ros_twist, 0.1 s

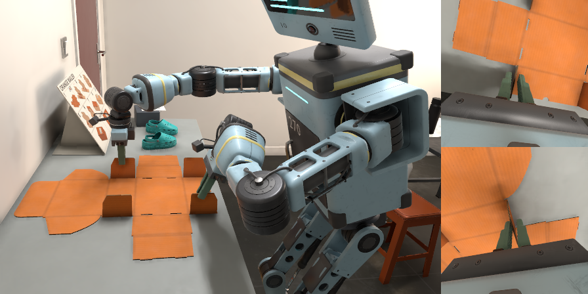R 643 -174 69, -3 0 -100, 0 -100 0, 12. L 404 65 79, 39 1 -92, 2 -100 0, 14. Base. Camera 545 923 594, -19 -90 -39, -98 17 8

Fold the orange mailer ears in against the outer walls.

right_twist: {linear: {x: 0.000, y: 0.000, z: 0.000}, angular: {x: 0.00, y: 0.00, z: 0.00}}
right_gripper: {position: 0.012}
left_twist: {linear: {x: 0.001, y: -0.002, z: -0.028}, angular: {x: 0.02, y: 0.00, z: 0.01}}
left_gripper: {position: 0.010}
cmd_vel: {linear: {x: 0.000, y: 0.000}, angular: {z: 0.00}}
